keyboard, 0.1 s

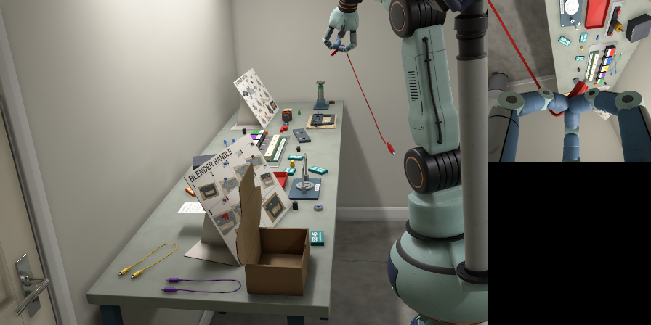R 287 237 1651, -12 87 47, -69 -42 59, 2, tips 0 -9 133, 7 3 129, -6 7 134. Base. Camera 1629, -3 34 94, 100 9 0

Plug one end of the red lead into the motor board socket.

> x2 B 1 -4 0.0
